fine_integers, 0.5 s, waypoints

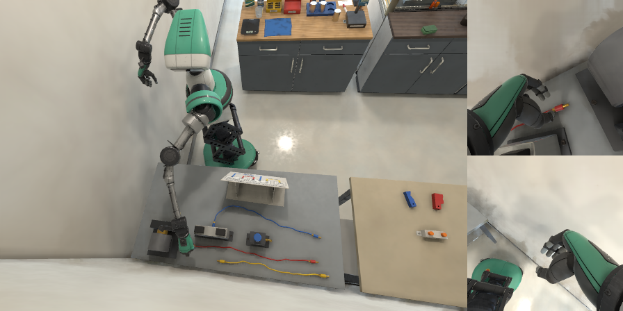R 292 -100 413, -25 14 -96, 95 -15 -27, 29, tips 15 25 124, 21 69 126, 4 69 125, -12 70 122, -28 72 109. L 296 808 81, -2 -6 -100, -17 -98 7, 30, tips 15 -25 124, 24 -69 125, 7 -69 125, -10 -40 66, -21 -39 60. Base. Camera -80 954 1355, 1 -43 -90, -97 22 -11
29215,-10048,41260,-21897,-18564,1485,2920,1491,2484,12433,2095,6892,12553,403,6917,12528,-1243,6978,12169,-2767,7176,10929,29588,80783,8116,30653,-2596,-175,2964,1518,-2462,12404,2361,-6931,12515,662,-6921,12484,-959,-3990,6596,-2147,-3910,5969,0,0,0

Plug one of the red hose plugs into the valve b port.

29222,-10014,41255,-21899,-18565,1492,2889,1506,2497,12448,2093,6862,12558,408,6858,12536,-1247,7060,12175,-2761,7166,10928,29157,81179,1571,30596,-2609,-102,2992,1535,-2484,12401,2374,-7011,12542,660,-6927,12481,-962,-3983,6598,-2098,-3931,5908,3,9,-1
